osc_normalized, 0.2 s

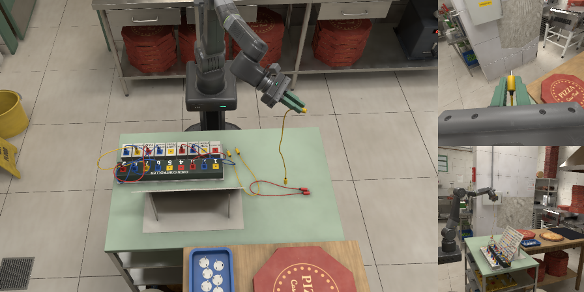R 648 292 562, 45 80 -40, 87 -49 -1, 14. Base. Camera 1490 17 1536, -58 1 -81, 3 100 -1

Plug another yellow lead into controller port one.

[-0.010, -0.026, 0.069, 0.002, -0.016, 0.000, 1.00, 0.000, 0.000, 0.000]
